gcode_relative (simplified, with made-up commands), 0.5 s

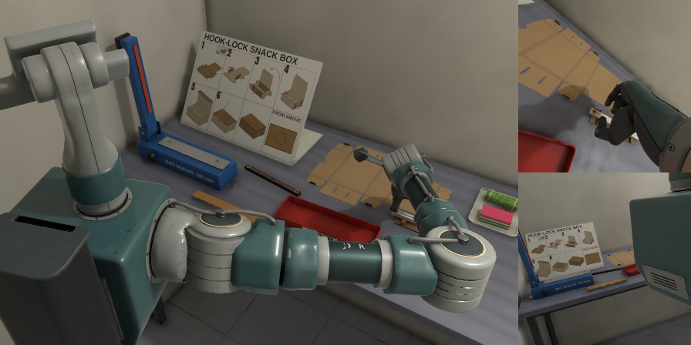R 545 -456 58, 1 0 -100, 94 -35 1, 12, tips 18 28 107, 17 66 108, 6 43 74, -10 40 66, -21 39 59. Camera -384 -351 860, 75 20 -63, 25 -97 -1

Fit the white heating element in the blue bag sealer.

G91 G1 X-15.6 Y-69.9 Z-10.5 A-0.1 B-0.3 C0.8 S12.4
